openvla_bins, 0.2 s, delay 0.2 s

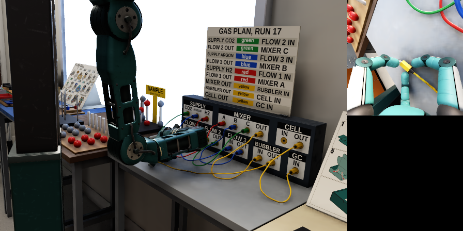R -77 167 1264, -50 64 59, 55 76 -35, 30, tips 0 -23 137, 21 12 136, -20 11 136. Base. Camera 456, 3 -97 -22

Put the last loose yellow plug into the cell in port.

128 128 128 128 128 128 36 128 130 128 126 127 128 130 127 128 128 128 128
